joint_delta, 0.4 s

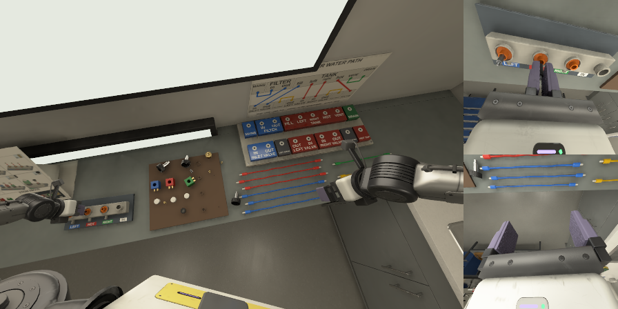R joints -46 138 19 135 84 -38 46, 370 -269 331, 7 5 -100, 52 -85 -1, 94. L joints 41 96 -112 98 82 -19 25, 128 629 93, 0 0 -100, 34 -94 0, 8. Torso joints 614. Base. Head 12 69. Camera 215 12 837, 36 8 -93, 21 -98 0

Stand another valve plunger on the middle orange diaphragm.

L495488494491494511510499 B500500500
